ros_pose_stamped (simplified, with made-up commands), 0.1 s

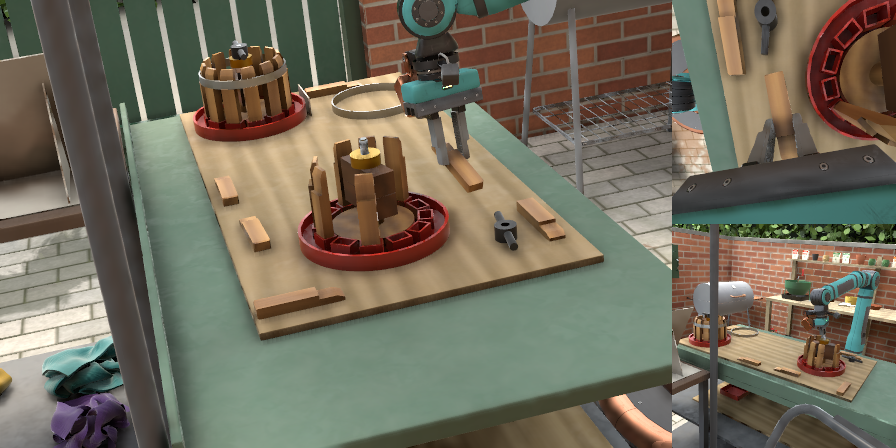R 515 88 91, -10 16 -98, 90 44 -1, 25. Base. Camera 521 1639 711, 11 -90 -42, -99 -6 -12
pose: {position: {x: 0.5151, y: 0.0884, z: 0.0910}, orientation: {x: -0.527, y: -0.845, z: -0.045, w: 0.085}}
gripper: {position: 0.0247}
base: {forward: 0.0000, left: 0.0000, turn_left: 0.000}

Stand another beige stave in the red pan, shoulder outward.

pose: {position: {x: 0.5210, y: 0.1257, z: 0.1140}, orientation: {x: -0.468, y: -0.880, z: 0.044, w: -0.061}}
gripper: {position: 0.0000}
base: {forward: 0.0000, left: -0.0001, turn_left: 0.000}
